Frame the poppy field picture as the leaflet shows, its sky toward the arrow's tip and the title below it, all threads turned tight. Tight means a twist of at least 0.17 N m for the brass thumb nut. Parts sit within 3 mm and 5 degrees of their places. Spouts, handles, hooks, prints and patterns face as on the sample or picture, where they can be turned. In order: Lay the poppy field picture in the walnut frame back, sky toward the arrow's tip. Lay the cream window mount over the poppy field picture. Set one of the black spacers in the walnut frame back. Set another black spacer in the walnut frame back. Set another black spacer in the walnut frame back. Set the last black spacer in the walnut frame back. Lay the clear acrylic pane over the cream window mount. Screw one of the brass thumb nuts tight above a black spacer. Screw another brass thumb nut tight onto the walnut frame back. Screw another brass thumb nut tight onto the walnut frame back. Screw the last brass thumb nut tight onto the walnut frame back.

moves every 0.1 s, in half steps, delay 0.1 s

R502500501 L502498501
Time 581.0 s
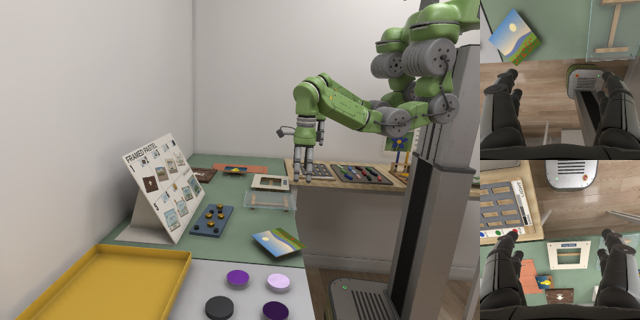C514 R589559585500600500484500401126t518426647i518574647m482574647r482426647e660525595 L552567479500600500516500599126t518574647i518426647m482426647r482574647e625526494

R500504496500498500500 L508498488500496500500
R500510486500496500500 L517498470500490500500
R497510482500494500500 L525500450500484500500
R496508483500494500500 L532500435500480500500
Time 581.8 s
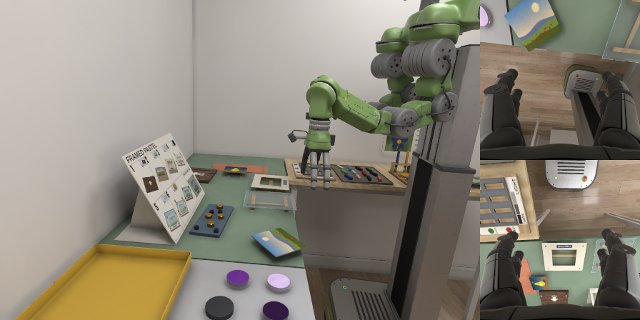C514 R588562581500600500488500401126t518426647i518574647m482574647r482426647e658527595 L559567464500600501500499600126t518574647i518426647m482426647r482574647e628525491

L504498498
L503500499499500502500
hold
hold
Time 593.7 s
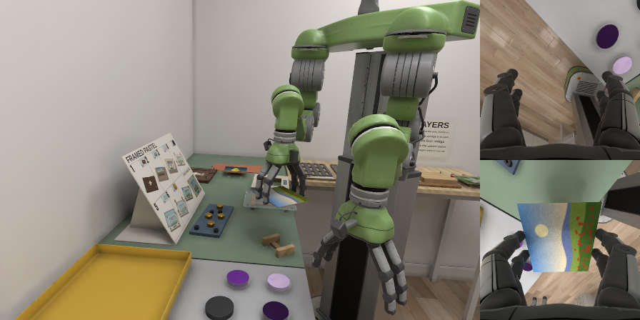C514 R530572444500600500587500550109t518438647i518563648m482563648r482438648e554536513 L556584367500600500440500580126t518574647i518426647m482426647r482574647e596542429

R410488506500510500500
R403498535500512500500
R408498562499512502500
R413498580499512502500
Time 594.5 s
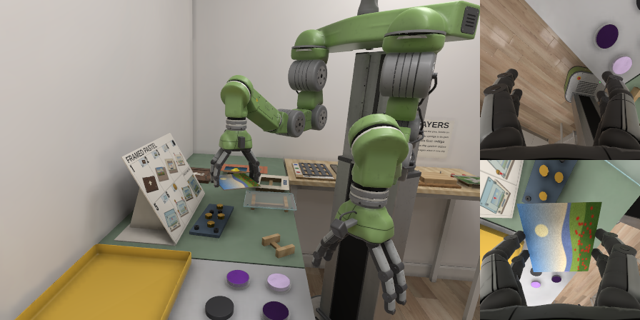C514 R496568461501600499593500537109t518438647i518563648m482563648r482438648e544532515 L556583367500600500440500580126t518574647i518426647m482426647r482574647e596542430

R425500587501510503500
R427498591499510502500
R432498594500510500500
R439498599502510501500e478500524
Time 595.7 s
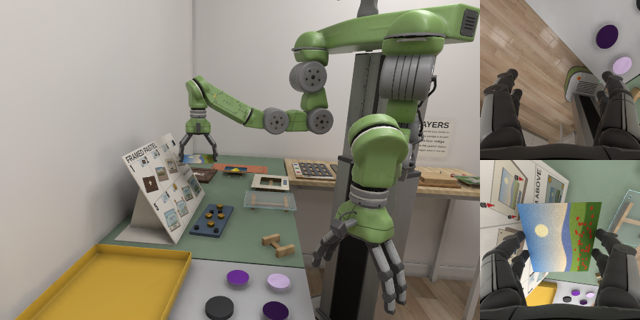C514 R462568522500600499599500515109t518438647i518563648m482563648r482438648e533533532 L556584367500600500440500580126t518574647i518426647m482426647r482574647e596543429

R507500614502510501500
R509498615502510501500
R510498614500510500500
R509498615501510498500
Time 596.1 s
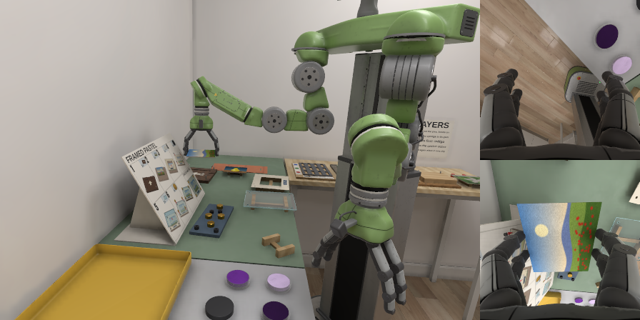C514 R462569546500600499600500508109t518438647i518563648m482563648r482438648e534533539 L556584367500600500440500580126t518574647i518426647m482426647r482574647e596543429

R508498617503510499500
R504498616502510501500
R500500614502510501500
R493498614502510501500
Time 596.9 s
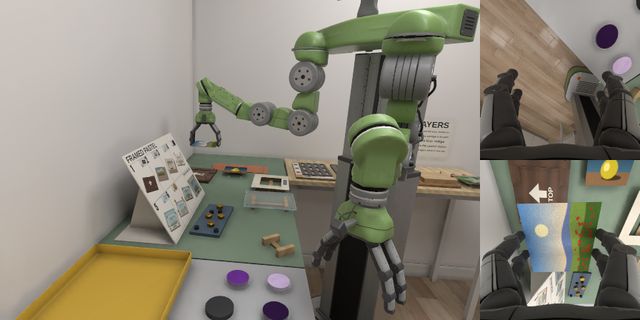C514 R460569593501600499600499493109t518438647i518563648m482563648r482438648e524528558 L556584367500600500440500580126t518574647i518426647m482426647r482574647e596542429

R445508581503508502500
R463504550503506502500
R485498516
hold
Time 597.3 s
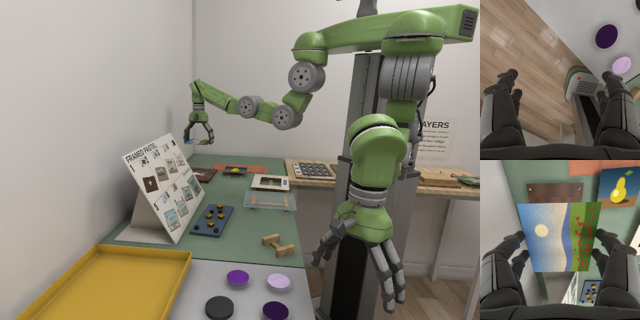C514 R450570610501600499599499487109t518438647i518563648m482563648r482438648e512523569 L556583367500600500440500580126t518574647i518426647m482426647r482574647e596542429

hold
hold
hold
R501500498
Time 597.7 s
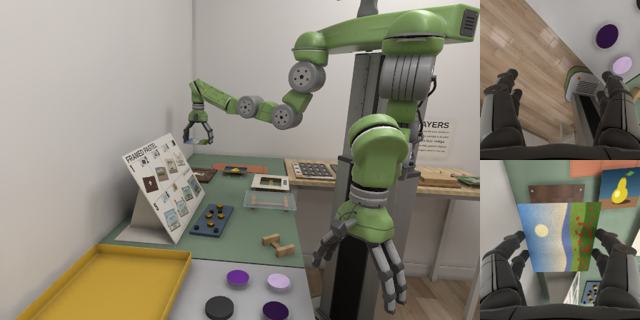C514 R449570610500600500599500487109t518438647i518563648m482563648r482438648e512523569 L556584367500600500440500580126t518574647i518426647m482426647r482574647e596542429

R500500496
hold
hold
hold
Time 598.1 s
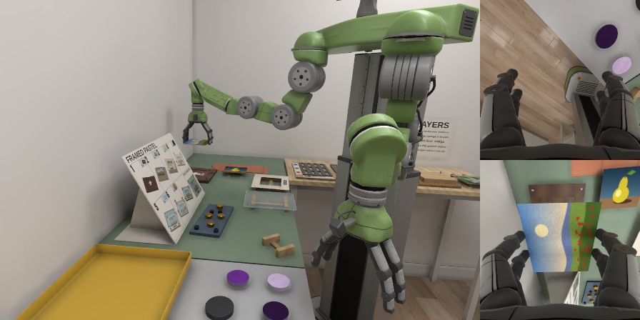C514 R449571610500600500599500487109t518438647i518563648m482563648r482438648e512524569 L556583367500600500440500580126t518574647i518426647m482426647r482574647e596542430

R503496499
R500510504
R494536513m500496500
R491558513500502500500
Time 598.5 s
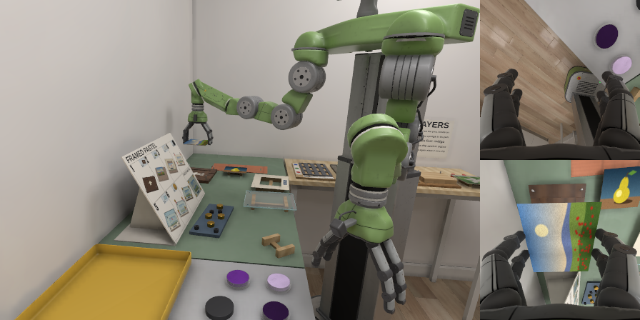C514 R449572610500600500599500487109t518438647i518563648m482563648r482438648e512524569 L556583367500600500440500580126t518574647i518426647m482426647r482574647e596542430

R495566508
R501566503
R504568500
R504568498
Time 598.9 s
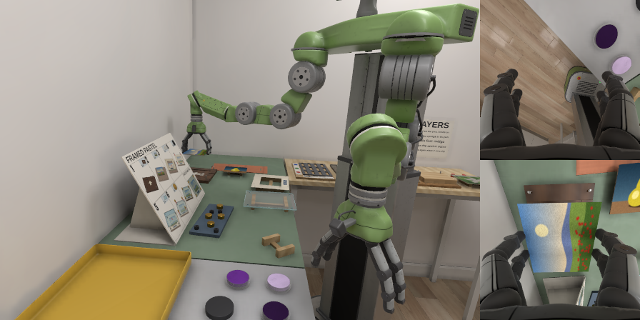C514 R447586612501600499599499486109t518438647i518563648m482563647r482438648e511530570 L556583367500600500440500580126t518574647i518426647m482426647r482574647e596542430

R503566499
R503558499
R503542499
R503524499
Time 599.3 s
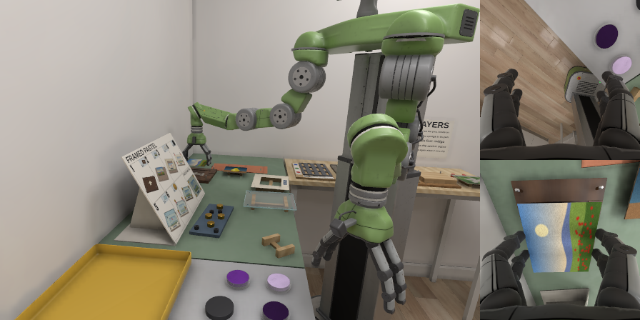C514 R447599612501600500599499486109t518438647i518563648m482563647r482438648e512537570 L556583367500600500440500580126t518574647i518426647m482426647r482574647e596542430

R503510499
R503502499
hold
hold
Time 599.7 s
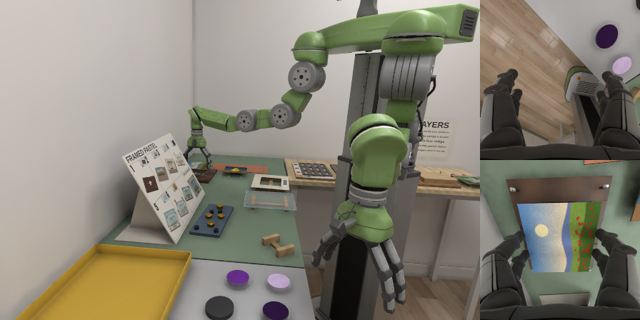C514 R447602612500600500599500486109t518438647i518563648m482563647r482438648e512538570 L556583367500600500440500580126t518574647i518426647m482426647r482574647e596542430

hold
hold
hold
R506496499
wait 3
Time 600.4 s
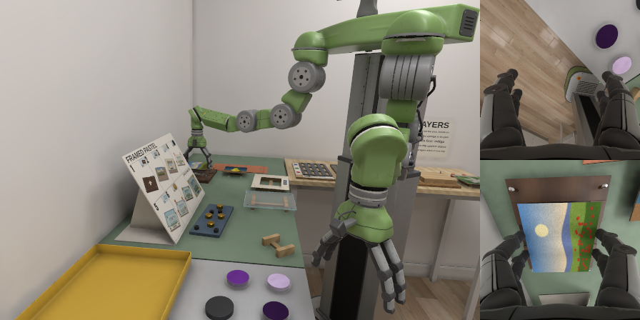C514 R448602612500600500599500486109t518438647i518563648m482563647r482438648e512539569 L556583367500600500440500580126t518574647i518426647m482426647r482574647e596542430

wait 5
R503504499496500500500
R503510499493500500500
R503516499488498500500
R503518499488498500500
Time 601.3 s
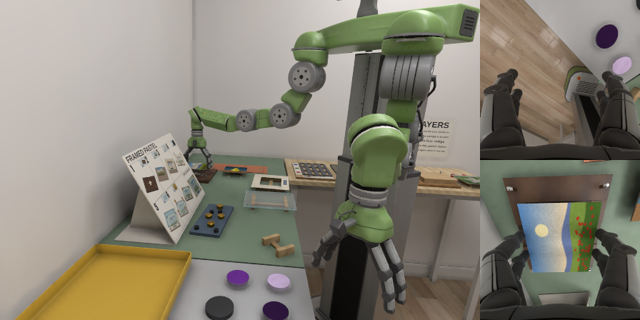C514 R448603612501600497599499486109t518438647i518563648m482563647r482438648e512538570 L556583367500600500440500580126t518574647i518426647m482426647r482574647e596542430

R503516499488500500500
R503516499488500500500
R503512499
R504512498497500501500
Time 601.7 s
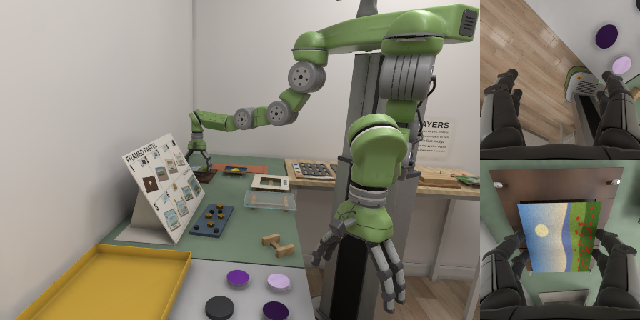C514 R448607612501599489599497487109t518438647i518563648m482563647r482438648e509536574 L556583367500600500440500580126t518574647i518426647m482426647r482574647e596542430

R503510499499500502500
R502506501
R500502500
R499500502
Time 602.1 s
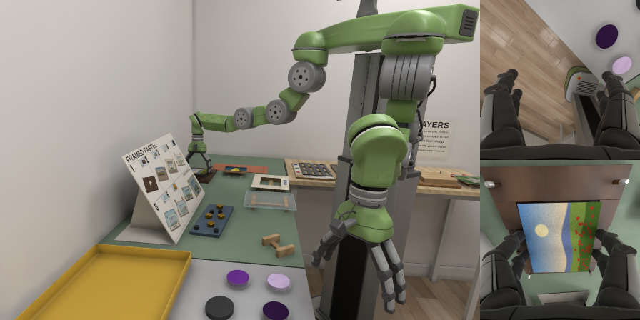C514 R448610612501599487599497487109t518438647i518563648m482563647r482438648e509536575 L556583367500600500440500580126t518574647i518426647m482426647r482574647e596542430

R500498504
R500498504
Ri500495501m500495501
R502498501502500501500
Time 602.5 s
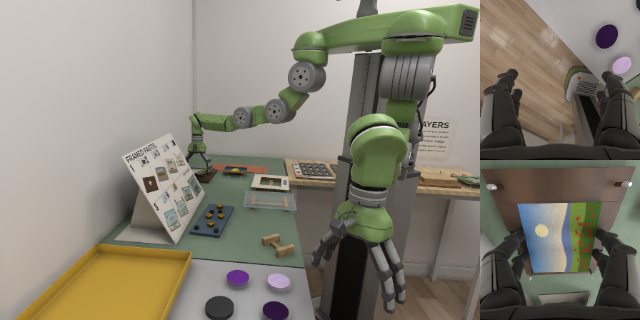C514 R447610612501599487599497487109t518438647i518563648m482563647r482438648e508536576 L556583367500600500440500580126t518574647i518426647m482426647r482574647e596542430

R503500499503500502500
R503500499502500504500
R504500498502500504500
R504500498
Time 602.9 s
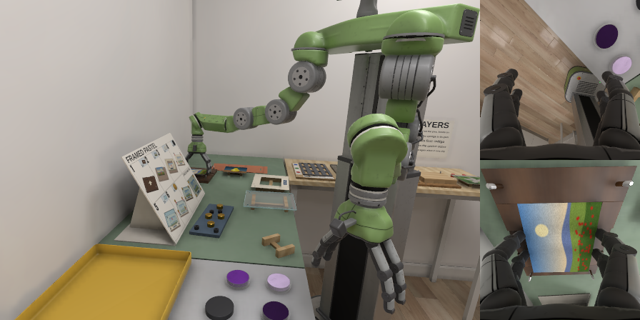C514 R447610612500599488599499487109t518438647i518563648m482563647r482438648e509537575 L556583367500600500440500580126t518574647i518426647m482426647r482574647e596542429

R501500498502500501500
hold
R503498499
hold
hold
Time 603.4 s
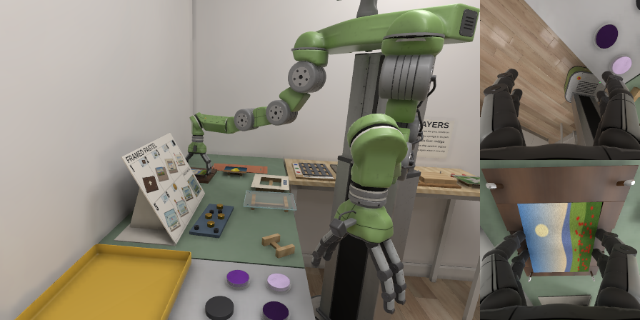C514 R447611612499599489599500487109t518438647i518563648m482563647r482438648e510538574 L556583367500600500440500580126t518574647i518426647m482426647r482574647e596542430

Rt500503501i500496501m500496501r500504501
Rt500501500i500499500m500499500r500501500
Rt500499500i500501500m500501500r500499500
Rt500499500i500502500m500501500r500499500
Rt500498500i500502500m500502500r500498500
Rt500497500i500503500m500503500r500497500
Rm500501500r500499500
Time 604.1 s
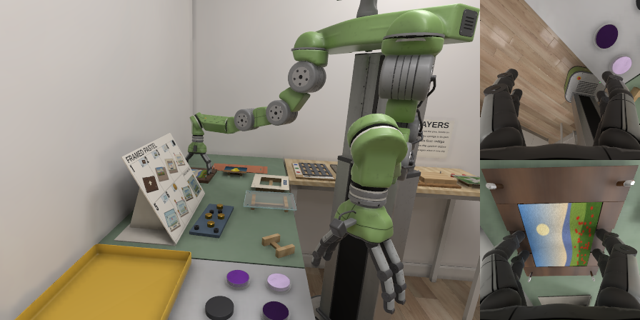C514 R447611612499599489599500487113t518436647i518565648m482565647r482436648e510538574 L556583367500600500440500580126t518574647i518426647m482426647r482574647e596542430

Rr500501500
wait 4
R503476499
R504454498t500499500i500501500m500502500r500498500
R513432494t500492500i500505500m500507500r500492500
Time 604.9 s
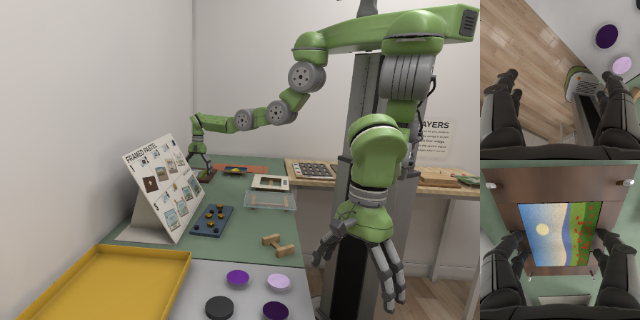C514 R447609612499599489599500487118t518434647i518568648m482566647r482436648e510538574 L556583367500600500440500580126t518574647i518426647m482426647r482574647e596542430

R528426490r500491499
R560442481503500499500i500504500m500505500
R591468470t500499499i500502499r500497499
R609490463501500498500
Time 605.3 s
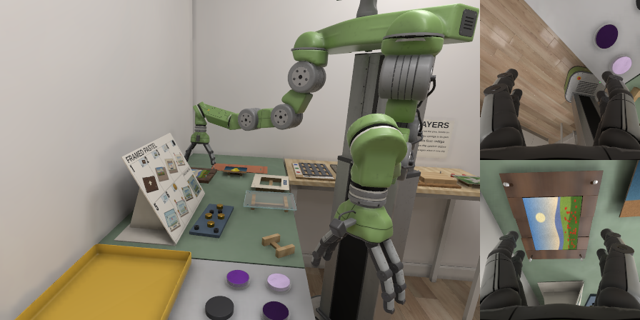C514 R453596611498600491599501487126t518426647i518573647m482573647r482428647e516538571 L556583367500600500440500580126t518574647i518426647m482426647r482574647e596542430

R612498463501500498500
R611502464502500497500
R611504464502500497500
R612506463502500497500m500500499
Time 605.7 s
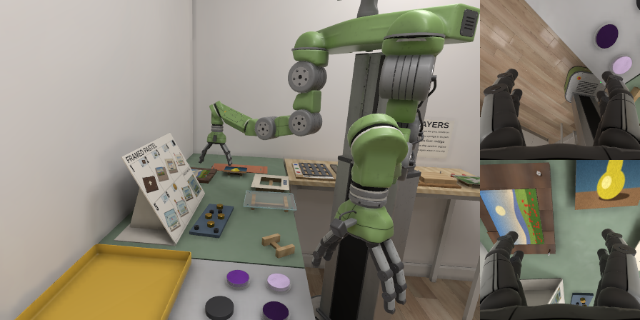C514 R475595604498600493599501487126t518426646i518574647m482574647r482427647e535545559 L556583367500600500440500580126t518574647i518426647m482426647r482574647e596542430

R612506463502500497500
R612506463502500497500
R612506463502500497500m500501500
R613506465502500497500
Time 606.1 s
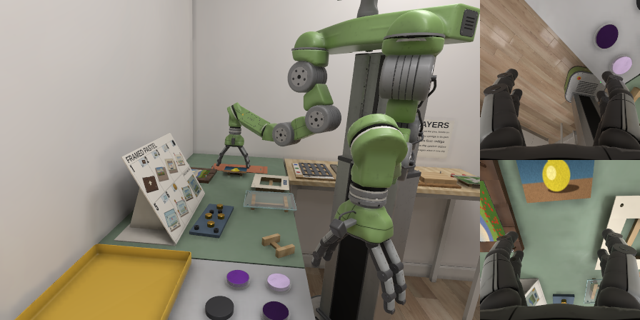C514 R497596596498600495599501487126t518426646i518574647m482573646r482426647e552548546 L556584367500600500440500580126t518574647i518426647m482426647r482574647e596542429

R613506465504500498500
R611506464
R609506463502502497500
R600506467
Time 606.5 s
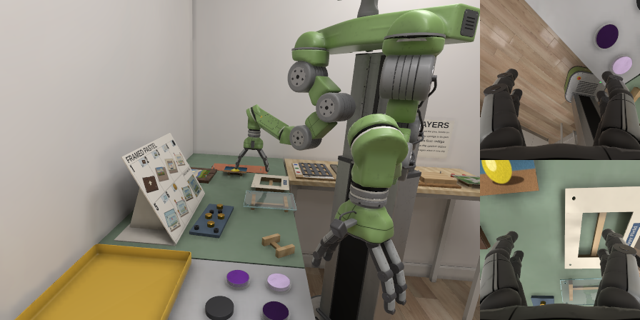C514 R520597589498600498599501487126t518426646i518574647m482574647r482426647e567548530 L556584367500600500440500580126t518574647i518426647m482426647r482574647e596542429

R588506471502500497500
R563504479
R541504488
R521502497
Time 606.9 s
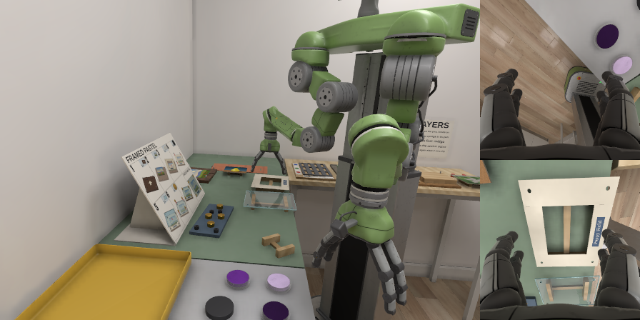C514 R537597583499600500599501486126t518426646i518574647m482574647r482426647e573547516 L556584367500600500440500580126t518574647i518426647m482426647r482574647e596542429

R510502499
R504502500
hold
hold
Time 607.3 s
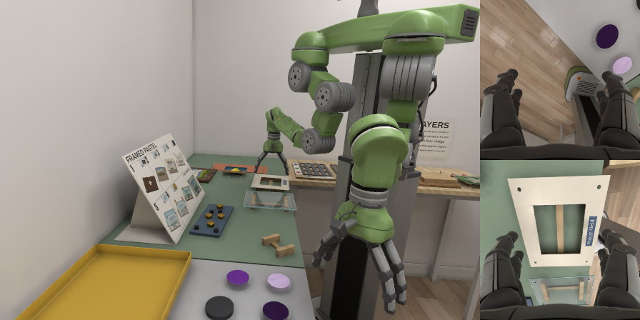C514 R540598583500600500599500486126t518426646i518574647m482574647r482426647e573548515 L556584367500600500440500580126t518574647i518426647m482426647r482574647e596542429

hold
hold
hold
R500502504
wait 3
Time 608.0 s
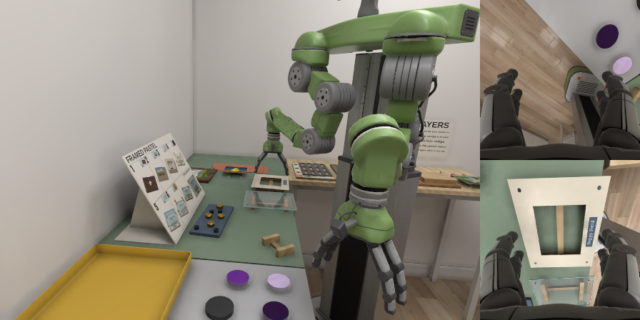C514 R540598583500600500599500486126t518426646i518574647m482574647r482426647e572548515 L556584367500600500440500580126t518574647i518426647m482426647r482574647e596542429

Rt500498499i500502499m500501499r500498499
Rt500491496i500509496m500509496r500490496
Rt500482489i500519489m500519489r500481489
Rt500477484i500524485m500524485r500476485
Rt500481485i500520486m500520486r500480486
